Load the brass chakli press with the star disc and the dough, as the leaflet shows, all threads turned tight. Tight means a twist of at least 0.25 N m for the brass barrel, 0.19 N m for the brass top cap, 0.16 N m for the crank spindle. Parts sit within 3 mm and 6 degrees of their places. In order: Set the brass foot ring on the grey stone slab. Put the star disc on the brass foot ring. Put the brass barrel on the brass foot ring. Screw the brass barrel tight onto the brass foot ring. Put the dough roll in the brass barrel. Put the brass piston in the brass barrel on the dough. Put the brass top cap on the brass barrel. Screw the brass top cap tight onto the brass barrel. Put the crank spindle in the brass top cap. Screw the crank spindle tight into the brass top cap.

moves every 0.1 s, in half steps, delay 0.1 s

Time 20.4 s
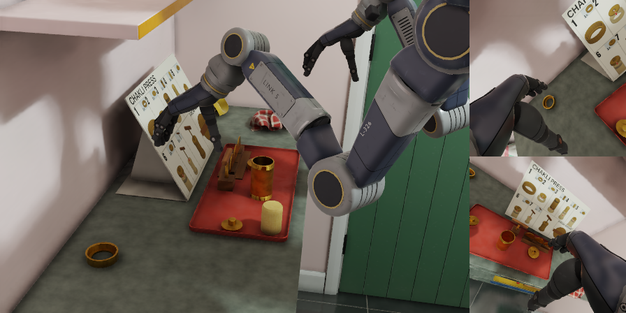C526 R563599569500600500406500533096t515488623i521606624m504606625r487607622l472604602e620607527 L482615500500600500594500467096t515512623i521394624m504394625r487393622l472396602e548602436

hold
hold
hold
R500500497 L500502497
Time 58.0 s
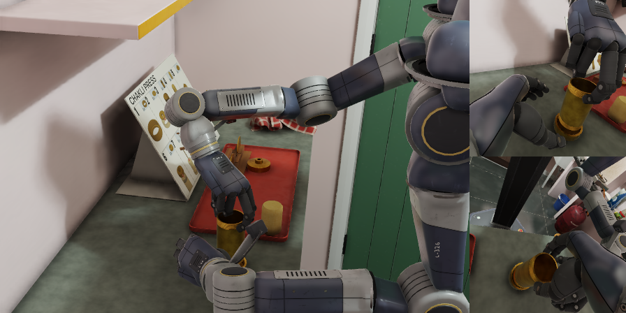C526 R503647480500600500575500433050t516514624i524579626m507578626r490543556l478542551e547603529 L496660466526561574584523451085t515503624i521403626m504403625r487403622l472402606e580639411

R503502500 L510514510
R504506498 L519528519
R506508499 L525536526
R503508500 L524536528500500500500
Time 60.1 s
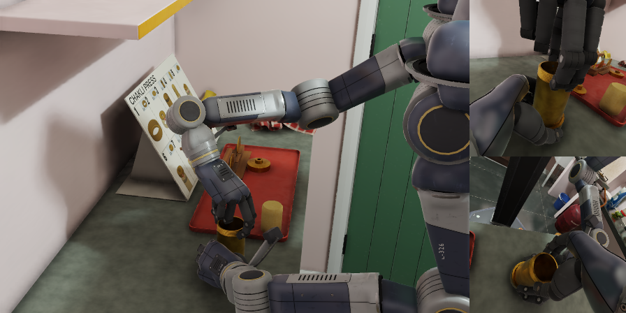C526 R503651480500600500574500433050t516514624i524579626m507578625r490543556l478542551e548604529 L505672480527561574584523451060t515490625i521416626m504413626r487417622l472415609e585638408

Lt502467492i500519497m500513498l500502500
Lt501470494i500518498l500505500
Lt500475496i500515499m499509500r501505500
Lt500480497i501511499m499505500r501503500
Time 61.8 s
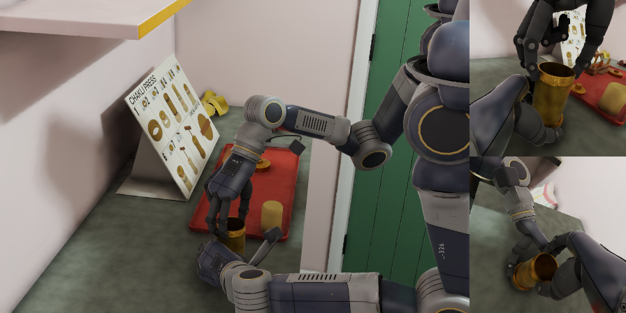C526 R504651480500600500429500429050t513514624i524579626m507579625r490543556l478542551e583631533 L505672480527561574584523450057t515489624i521417625m505417625r487417622l472420609e585638408

R506502499502602501500
R506502499501602498500 Lm499502501
R506502499501604498500t504521496i498487498m500488497e461492472
R504502498503604500500t504522496i498486498
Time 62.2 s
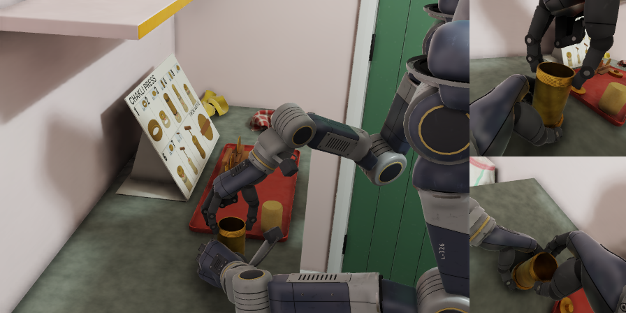C526 R504651480500600499400500498050t516515625i524580625m507579625r490543556l478542551e586635524 L505672480527561574584523450057t515490624i522417625m505417625r487417622l472420609e585638408

R504500498502602501500t503522496
R504500498500602500500
R502500497500598500500
R502500497501572498500
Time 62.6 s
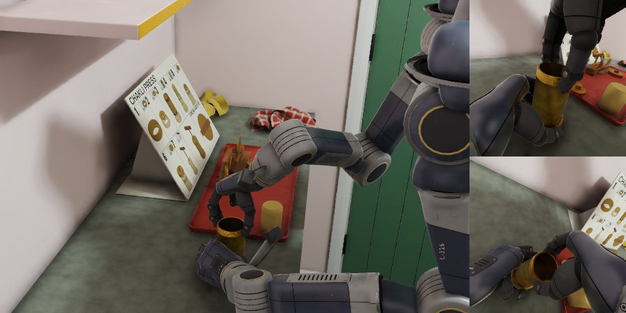C526 R504651480500600499426500568050t516515625i524580625m507579625r490543556l478542551e574630515 L505672480527561574584524450057t515490624i522417625m505417625r487417622l472420609e585638408

R501498496500542500500e488492452
R501498498500528500500e519506437
R503498500500526500500e528506429
R503500500500526500500e523500435
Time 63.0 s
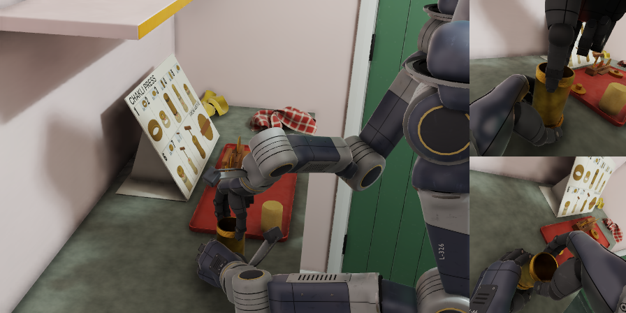C526 R504651480500600500461500592050t516515625i524580625m507579625r490543556l478542551e572628499 L505672480527561574584524450057t515490624i522417625m505417625r487417622l472420609e585638408

R503500500500526500500e517494440
R503498500500526500500e511490444
R500498500502532501500t501522496e508484439 Lt502489500m498502500
R500498500502546501500e502470422
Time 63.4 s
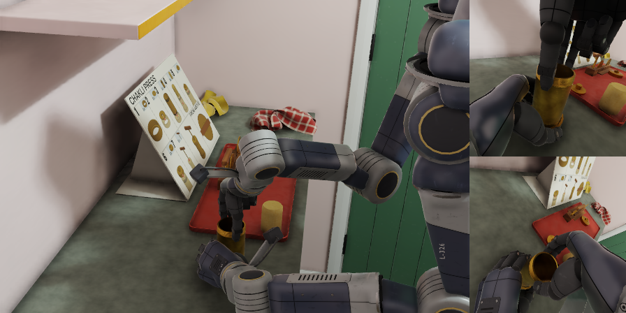C526 R504651480500600499477501597050t517515625i524580625m507579625r490543556l478542551e574627490 L505672480527561574584523451057t515490624i522417625m505417625r487417622l472420609e585638408

R502500501500556500500e496454415
R502500501500562500500e486440418 Lt501486499
R502500501500574500500e470422423 Lt501484499i499506500m499503500
R502500501500584500500e453406436
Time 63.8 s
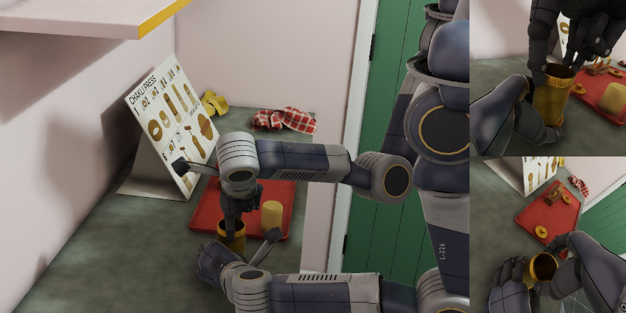C526 R504651479500600500517500599050t515514624i524579625m507579625r490543556l478542551e573618473 L505672480527561574584524451057t516490625i522417625m504417625r487418622l472420609e585638408

R503500500500560500500t504522496i499488498e463430463 Lr501503500
Lt500485498
hold
hold
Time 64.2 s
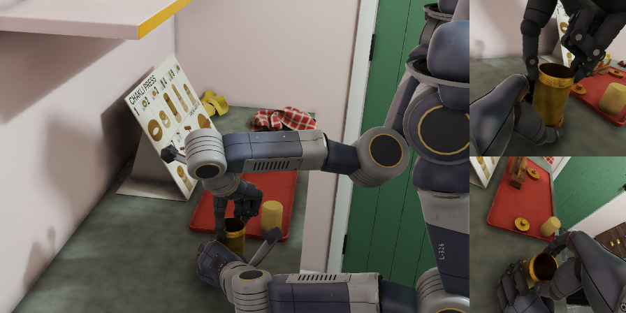C526 R504652479500600500555500584050t515514624i524579625m507579625r490543556l478542551e566604464 L505672480527561574584524450057t516490625i521418626m504417625r487418622l472420609e585638408

Rt502518497i498490499m499491498 Lt500487499m499502500
R502502501t501508499i499496499m500496499 Lt500488499i500505500
Rt500499500i500501500m500501500 Li500504499r501502500
Rt500498500i500502500m500502500 Lt500489499
Rt500497500i500503500m500503500 Li500504500m499501500
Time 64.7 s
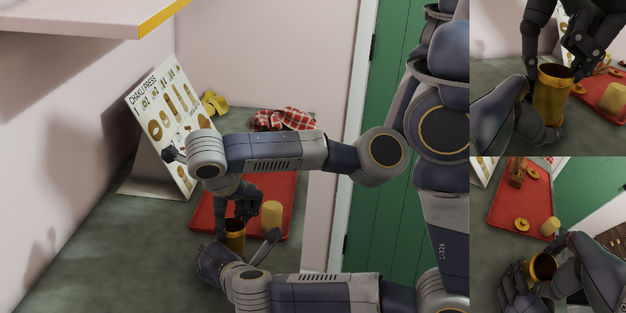C526 R504652479500600500555500584052t516514624i524581625m507580625r490543556l478542551e566604464 L505672480527561574584524451057t516490624i521418625m504417625r488417622l472420609e585638408

Rt500496500i500503500m500504500
Rt500494500i500505500m500505500r500500503l500499503
Rt500496500i500503500r500499504
Rr500498507l501498506 Lt499487499i500505500m499502501
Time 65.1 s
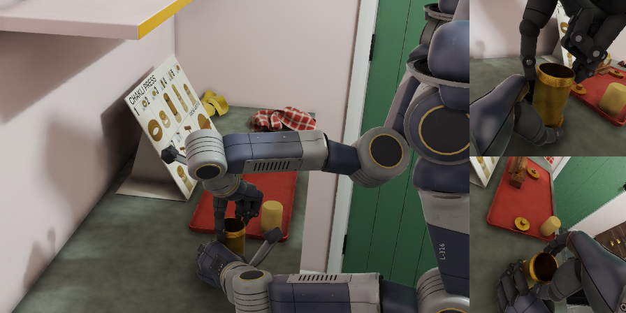C526 R504652479500600500555500584060t515509624i524584625m507584625r490543557l478542551e566605464 L505672480526561575584524451057t516490624i521417625m504417625r488417622l472420609e585638408

Rm499501500l500499503
R502498501r500500503l500500503
R502494501500488500500t499498500r500500502l500500502e509500492 Lm499503500
R502488501500472500500r500500502e525504483
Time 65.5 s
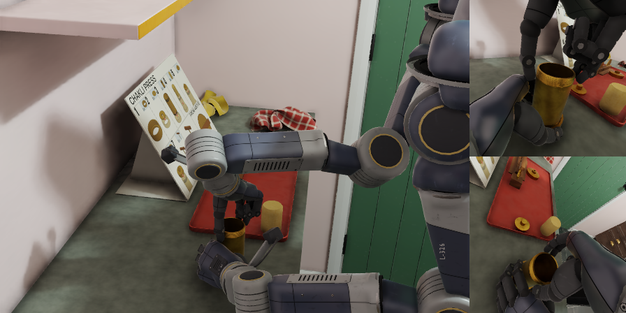C526 R504652479500600500554500584063t515508624i524586625m506586625r490541563l478540557e567605463 L505672480526561575584524451057t516490624i521418625m504416626r488417622l472420609e585638408

R502490501500442500500t500499500e553520475
R503496502500414500500r500499501l501500501e579546484
R506498502500398500500t500501500r500499501
R503498502502394501500
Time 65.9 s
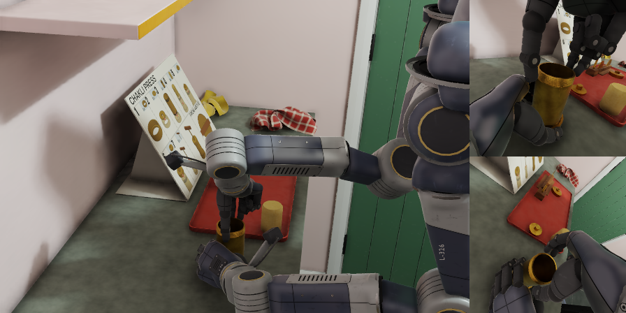C526 R504650479500600499516501599065t515507624i524586625m506586625r490541565l478540558e577610460 L504672480526561575584524451057t516490624i521418626m504417625r488417622l472420609e585638408

R502500501502396501500l500499501
R502500501500396500500
R502498501500394500500
R502498501500396500500
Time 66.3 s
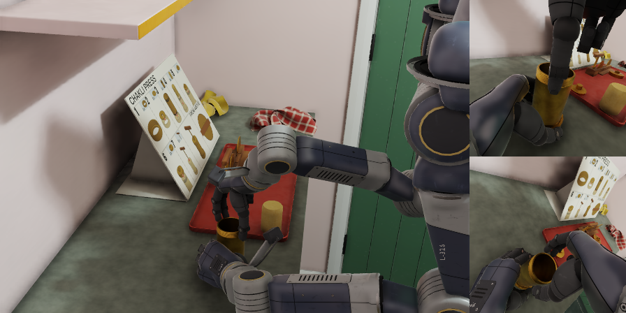C526 R504650479500600500433500575064t515507624i524586625m506586625r490540566l479539559e596628473 L505672480526561575584524451057t516490624i521418626m504417625r488417622l472420609e585638408

R502500501500396500500
R502500501500396500500
R503500502500396500500
R503500502500396500500
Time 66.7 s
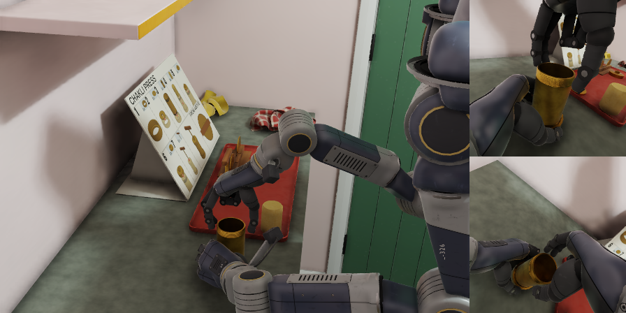C526 R504650479500600500401500515064t515507624i524586625m506586625r490540566l479539559e599633483 L505672480526561575584524451057t516490624i521418626m504417625r488417622l472420609e585638408

R502500501498394499500e457494508
R502502501498394499500
R500500500498396499500
R502500501498396499500e414468499
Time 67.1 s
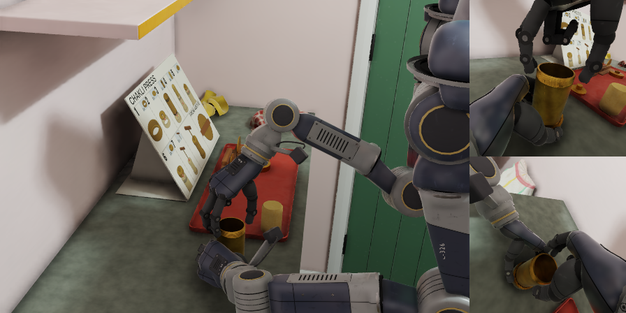C526 R504650479500600501420500440064t515507624i524586625m506586625r490540566l479539559e590633487 L505672480526561575584524451057t516490624i521418626m504417625r488417622l472420609e585638408

R502498501499394502500
R502498501499396502500
R500498503500418500500
R502498501500446500500
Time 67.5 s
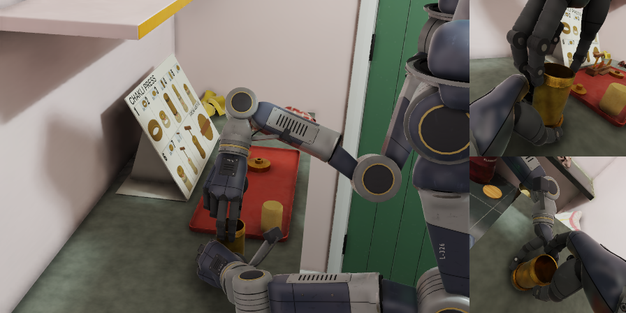C526 R504650479500600500486500401064t515507624i524586625m506586625r490540566l479539559e572626489 L505672480526561575584524451057t516490624i521418626m504417625r488417622l472420609e585638408

R503498500500460500500
R501498498500464500500e474490525 Lt499488499i500504500m500502500r499502499
R500498500500464500500e476498557
R502500501500462500500e474498575
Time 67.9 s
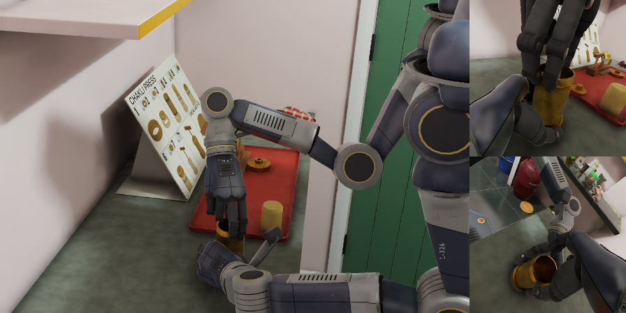C526 R504650479500600500525500403064t515507624i524586625m506586625r490540566l479539559e563622497 L505672480526561575584524451057t516490624i521417626m504417625r487417622l472420609e585638408

R503500502500456500500e470488577
R503500500500450500500e462474572
R503500500500448500500e459464562
R503500500498444499500e456454550
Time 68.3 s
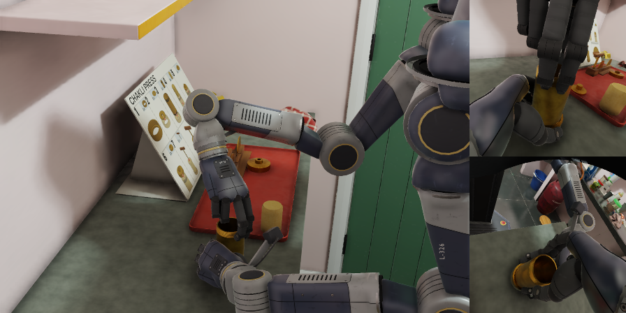C526 R504650479500600500557501418064t515507624i524586625m506586625r490540566l479539559e556617512 L504672480526561575584523451057t515490624i521417626m505417625r487417621l472420609e585638408

R503500500498434499500e448438541
R503500500500424500500e444422529
R502502501500432500500e456428510
R502506501500450500500e471450496
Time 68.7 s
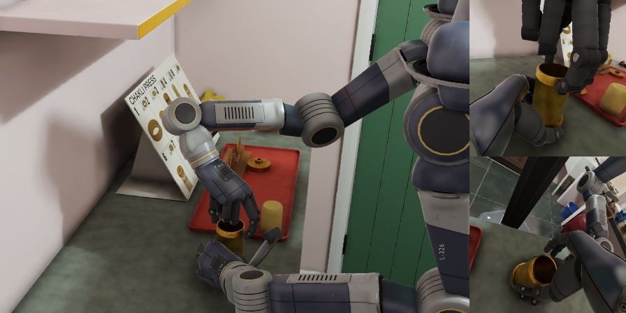C526 R504650479500600500590500456064t515507624i524586625m506586625r490540566l479539559e545603518 L504672480526561575584523451057t515490624i521417626m505417625r487417621l472420609e585638408

R504508501500470500500
hold
hold
Ri499498500m500499500
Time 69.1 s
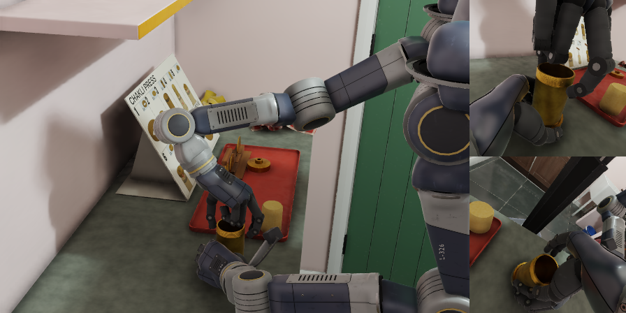C526 R504652479500600500596500473064t515507624i524586625m506586625r490540566l479539559e543600517 L504672480526561575584523451057t515490624i521417626m505417625r487417621l472420609e585638408

Rt500509500i499494500m500491500
Rt500510500i500494500m500495500
Rt500499500i500495500m500495500
Rt500498500i500495500m500496500 Lt498487499i500505500m499502500r501502500
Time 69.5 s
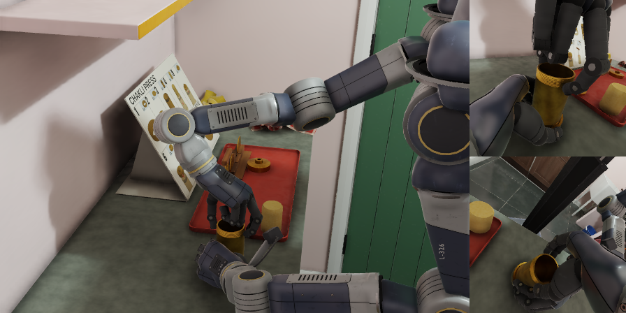C526 R504652480500600500596500473055t515511625i524581625m506580625r490540566l479539559e543600517 L504672480527561575584523451057t515490624i521417626m505417625r487417621l472420609e585638408

Rt500508499i500497500r500500499l500500499
Rt501522497i499492499m500491498r500500497l500500498
Rt502534493i499487498m500487496l501500497
Rt502535492i499485497m500485495r500500497l501501497
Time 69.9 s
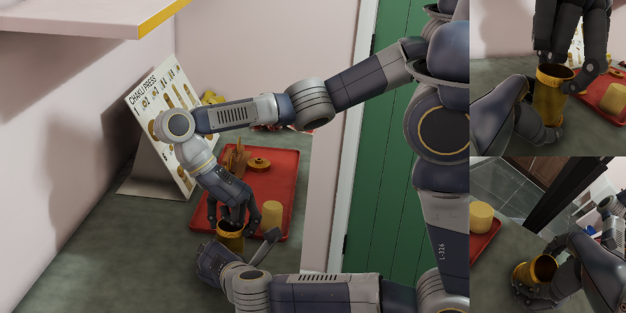C526 R504652480500600500596500473051t515512624i523577625m506578625r490540564l478539558e543600517 L504672480526561575584523451057t515489624i521417626m504417625r488417621l472420609e585638408

R503498500500508500500t502535492i499483497m500483495r500500497
R503500500500524500500t502533493i498484497m500484496r500500497l501501498
R504502501500552500500t502530494i498486498m499485497r500500497l500500498
R504502501499584502500t503526495i498489498m499488497r500500497l500500498
